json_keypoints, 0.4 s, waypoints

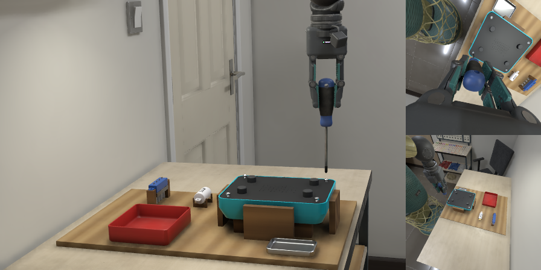R 495 -28 1123, 0 0 -100, 99 13 0, 31. Base. Camera 394 1362 1339, 25 -95 -20, -97 -25 -4
{"arm": {"points": [494.8, -27.6, 1242.6, 470.2, -30.9, 1122.5, 520.4, -24.3, 1122.7]}, "base": [0.0, 0.0, 0.000]}

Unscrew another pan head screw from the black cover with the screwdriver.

{"arm": {"points": [494.7, -28.4, 1227.8, 474.1, -31.1, 1107.7, 516.2, -25.5, 1107.9]}}
